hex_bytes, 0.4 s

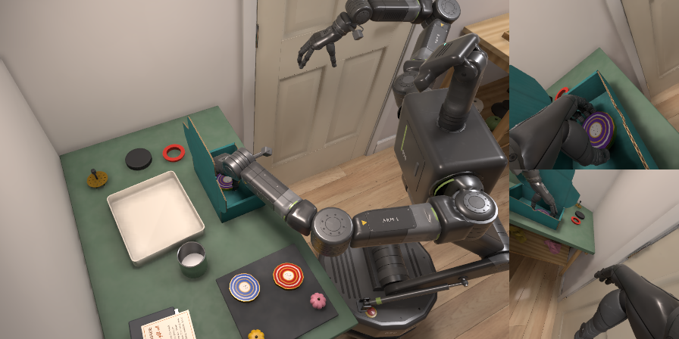R 239 825 1133, 0 100 0, -100 0 -5, 96, tips 15 -12 123, 21 106 124, 4 106 125, -13 107 122, -28 104 102. L -67 997 753, 0 100 0, 52 0 -85, 69, tips 15 -5 125, 21 -90 126, 4 -90 125, -12 -85 122, -27 -86 109. Base. Camera 1817, 2 78 62, 100 -2 0

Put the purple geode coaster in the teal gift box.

903A1D80C7B982C7820B180084080D7FF7AB8138007B08008017AE8018007DA8197FC8017548008008004427F994481A80D73980480278A8068027D08028007F4800800800800
